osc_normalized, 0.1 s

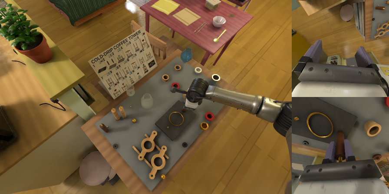R 464 -314 122, 0 0 -100, 88 -48 0, 24. L 331 498 570, 0 0 -100, 0 -100 0, 94. Base. Head -15 63. Camera 221 -16 839, 43 -11 -89, -25 -97 0

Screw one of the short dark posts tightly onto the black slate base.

[0.000, 0.000, 0.000, 0.000, 0.000, 0.000, 0.63, 0.000, 0.000, 0.000, 0.000, 0.000, 0.000, -1.00, 0.000, 0.000, 0.000, 0.000, 0.000]
